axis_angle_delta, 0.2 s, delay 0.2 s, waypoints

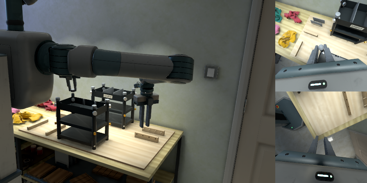R 464 -419 1015, 0 1 -100, 82 -57 0, 25. L 583 167 1094, 44 25 -86, 50 -87 0, 25. Base. Camera -626 -879 1511, 87 41 -26, 44 -90 5

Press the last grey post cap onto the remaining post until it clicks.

right position: 0.0 0.1 0.0
left position: -0.6 -0.3 0.0; rotation: -0.14 0.90 0.42 1.0; gripper: 0.0
base: 0.0 0.0 0.0
